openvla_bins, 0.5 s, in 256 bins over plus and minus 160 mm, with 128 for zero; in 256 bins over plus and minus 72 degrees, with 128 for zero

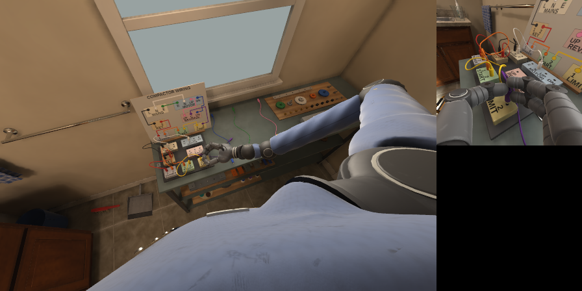R -84 52 906, -89 8 44, 18 -84 51, 0, tips 0 -13 160, 15 4 159, -15 12 161. Base. Head -19 58. Camera 1734, 0 -52 -85

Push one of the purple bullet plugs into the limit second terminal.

137 136 134 128 128 128 0 128 131 126 128 126 126 128 126 126 128 128 128 128 128
